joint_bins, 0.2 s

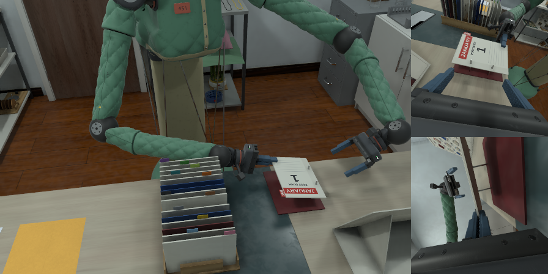R joints 24 27 -52 98 94 -23 28, 710 98 80, 35 92 -17, -4 -17 -98, 3. L joints 58 44 -71 66 129 -79 82, 856 283 127, -23 -81 -54, -96 27 0, 110. Torso joints 778. Base. Camera 1575 -504 1012, -74 28 -62, 38 92 -3

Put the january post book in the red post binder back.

130 128 123 123 119 128 135 0 128 128 128 128 128 128 128 255 128 128 128 128
